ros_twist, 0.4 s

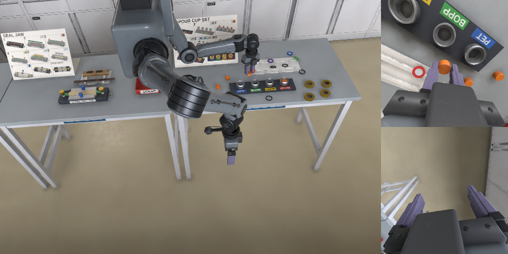R 322 -382 234, 0 0 -100, 0 -100 0, 94. L 523 295 84, 0 0 -100, -93 -37 0, 27. Base. Camera 205 -1089 1265, -3 64 -77, 100 -3 -6

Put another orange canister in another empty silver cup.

right_twist: {linear: {x: 0.000, y: 0.000, z: 0.000}, angular: {x: 0.00, y: 0.00, z: 0.00}}
right_gripper: {position: 0.094}
left_twist: {linear: {x: 0.072, y: -0.112, z: 0.001}, angular: {x: 0.00, y: 0.00, z: 0.00}}
left_gripper: {position: 0.021}
cmd_vel: {linear: {x: 0.000, y: 0.000}, angular: {z: 0.000}}
